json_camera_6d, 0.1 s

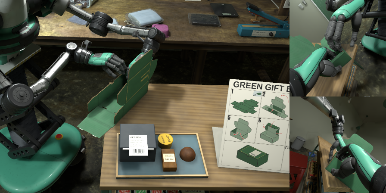R -111 -105 1304, 62 69 36, 74 -37 -56, 47, tips 15 14 124, 20 73 124, 4 79 125, -12 80 122, -28 82 109. L -45 -65 1311, -8 78 62, 65 -43 63, 5, tips 15 -39 123, 21 -60 125, 4 -57 125, -12 -55 121, -27 -56 109. Base. Camera 1639, 6 -77 -64
{"right": {"position": [-0.111, -0.105, 1.304], "rotation": [0.250, -0.617, 0.746, 0.741, -0.374, -0.558], "gripper": 0.047, "thumb": [0.015, 0.014, 0.124], "index": [0.020, 0.073, 0.124], "middle": [0.004, 0.079, 0.125], "ring": [-0.012, 0.080, 0.122], "little": [-0.028, 0.082, 0.109]}, "left": {"position": [-0.045, -0.065, 1.311], "rotation": [-0.754, -0.454, 0.474, 0.651, -0.430, 0.625], "gripper": 0.005, "thumb": [0.015, -0.039, 0.123], "index": [0.021, -0.060, 0.125], "middle": [0.004, -0.057, 0.125], "ring": [-0.012, -0.055, 0.121], "little": [-0.027, -0.056, 0.109]}, "base": [0.000, 0.000, 0.000]}

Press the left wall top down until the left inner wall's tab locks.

{"right": {"position": [-0.111, -0.083, 1.314], "rotation": [0.257, -0.607, 0.752, 0.761, -0.353, -0.544], "gripper": 0.034, "thumb": [0.015, 0.014, 0.124], "index": [0.020, 0.060, 0.122], "middle": [0.004, 0.079, 0.125], "ring": [-0.012, 0.080, 0.122], "little": [-0.028, 0.081, 0.109]}, "left": {"position": [-0.043, -0.063, 1.313], "rotation": [-0.753, -0.458, 0.472, 0.652, -0.429, 0.625], "gripper": 0.000, "thumb": [0.013, -0.046, 0.120], "index": [0.021, -0.052, 0.122], "middle": [0.004, -0.054, 0.124], "ring": [-0.011, -0.054, 0.120], "little": [-0.027, -0.056, 0.109]}, "base": [0.000, 0.000, 0.000]}
